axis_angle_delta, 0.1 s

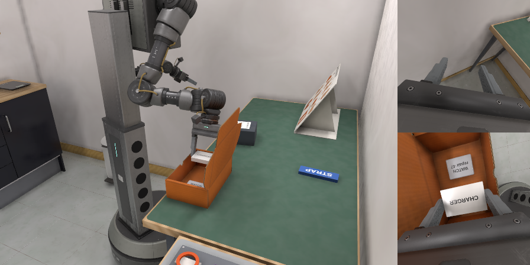R -95 -551 920, -35 -13 -93, -38 93 1, 84. L 453 126 950, 79 -21 -57, -26 -97 0, 67. Base. Camera -760 -1249 1476, 61 67 -43, 73 -68 -3

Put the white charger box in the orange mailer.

right position: 0.2 0.0 -4.0; rotation: -0.80 0.39 0.46 0.2; gripper: 8.1
left position: 0.1 0.0 0.0
base: 0.0 0.0 0.0
